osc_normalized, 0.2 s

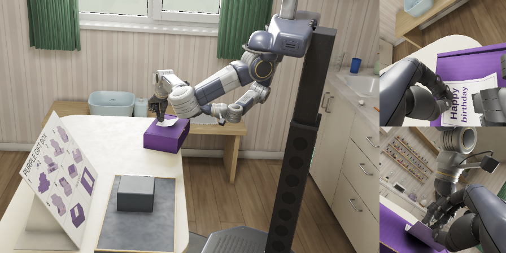R 399 54 972, 81 15 -56, 54 16 82, 14, tips 15 32 124, 24 61 125, 7 62 125, -10 40 66, -22 39 59. L 489 59 927, -10 13 -99, -62 77 16, 0, tips 14 -40 124, 23 -48 125, 6 -49 124, -10 -42 60, -22 -40 55. Base. Camera -195 1722 1747, 28 -86 -43, -94 -34 7

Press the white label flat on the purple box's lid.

[-0.019, -0.004, -0.059, -0.018, 0.130, 0.000, 0.71, 0.000, 0.000, 0.000, 0.000, 0.000, 0.000, 0.000, 0.000, 0.000, 0.000, 0.000, 0.000, 0.000, 0.000, 0.000, 0.000, 0.000, 0.000, 0.000, 0.000, 0.000, 1.00, 0.000, 0.000, 0.000, 0.000, 0.000, 0.000, 0.000, 0.000, 0.000, 0.000, 0.000, 0.000, 0.000, 0.000, 0.000, 0.000, 0.000, 0.000]
